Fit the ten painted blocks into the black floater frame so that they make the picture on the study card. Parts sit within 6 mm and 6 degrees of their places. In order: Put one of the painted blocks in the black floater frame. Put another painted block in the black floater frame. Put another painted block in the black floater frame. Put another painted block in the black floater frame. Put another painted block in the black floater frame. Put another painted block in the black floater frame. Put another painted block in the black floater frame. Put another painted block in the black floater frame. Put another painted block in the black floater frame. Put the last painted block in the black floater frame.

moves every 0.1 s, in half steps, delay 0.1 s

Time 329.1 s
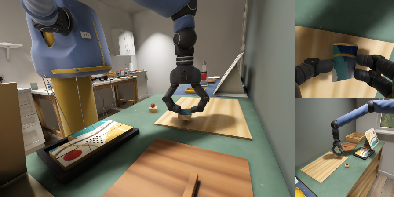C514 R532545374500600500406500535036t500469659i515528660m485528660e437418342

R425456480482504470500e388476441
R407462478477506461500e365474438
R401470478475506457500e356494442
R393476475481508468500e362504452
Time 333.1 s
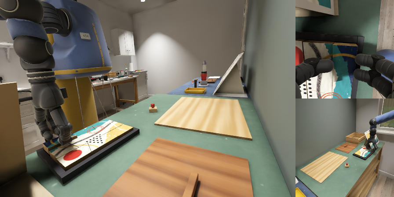C514 R428550340500600501419499559036t500469659i515528660m485528660e329426323

hold
R499498501
Ri500495499
hold
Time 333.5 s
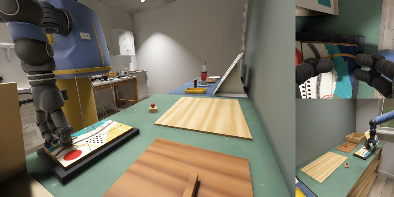C514 R428551340500600501419500559036t500469659i515528660m485528660e329426322

Rt500505498i500496499m500495498
Rt500502499i500499499m500498499
Rt500499500i500501500m500501500
Rt500497500i500502500m500502500
Rt500496500i500504500m500504500
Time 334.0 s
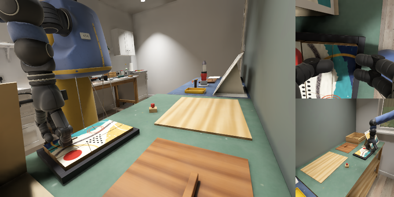C514 R428551340500600501419500559037t500469659i515528660m485528660e329426322

Rt500497500i500504500m500504500
Rt500499500
hold
hold
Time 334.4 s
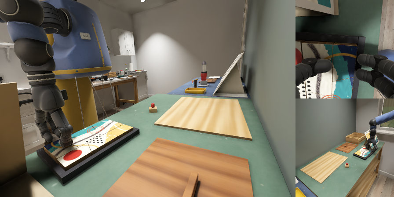C514 R428551340500600501419500559044t500465659i515532660m485532660e329426322

hold
R500490503
R500480503
R498458504
R498434504t500497502i500505504m500505504
R500408503t500494510i500514517m500514517
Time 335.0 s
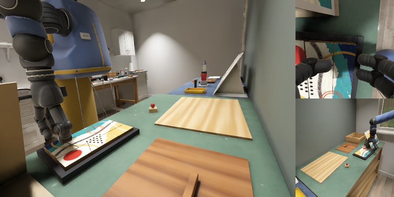C514 R428547340500600500419500559044t500465659i515532660m485532660e328426323

R500398503t500480517i500515515m500515515
R500424503t500477515i500520511m500520511
R500456503m500514504
R500476503
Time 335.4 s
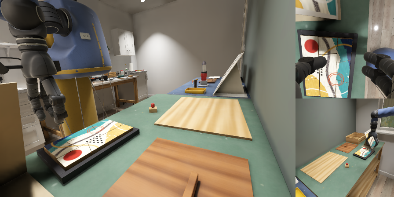C514 R428528341501600500419500559079t500448675i515549676m485549676e323424324

R500478503i500504501
R500476503m500501500
R500476503
R500476503
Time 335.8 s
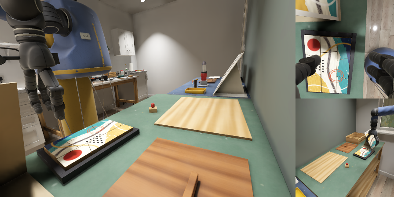C514 R428524341500600501419500559096t500440677i515559678m485558678e323423324

R500476503
R500476503
R498478504
R498476504e501462504
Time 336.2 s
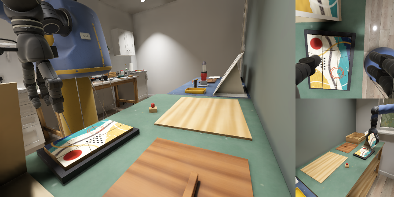C514 R428519340500600501419500559096t500440677i515559678m485559678e323420324

R498470504e501458504
R500460503e496458504
R499458501e497460506
R499468501
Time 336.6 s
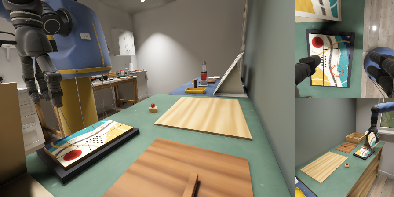C514 R428515341500600501419500559096t500440677i515559678m485559678e324414325

hold
R500494503
hold
hold
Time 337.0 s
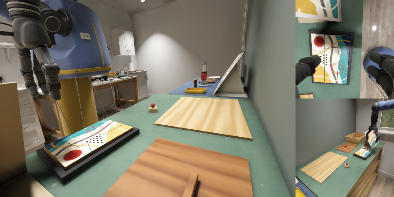C514 R428511341500600501419500559096t500440677i515559678m485559678e324410325

hold
hold
hold
hold
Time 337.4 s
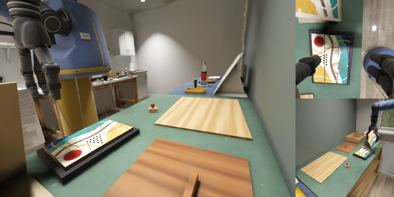C514 R428511341500600501419500559096t500440677i515559678m485559678e324410325

hold
hold
hold
hold
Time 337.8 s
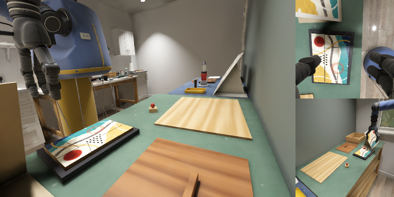C514 R428511341500600501419500559096t500440677i515559678m485559678e324410325

done
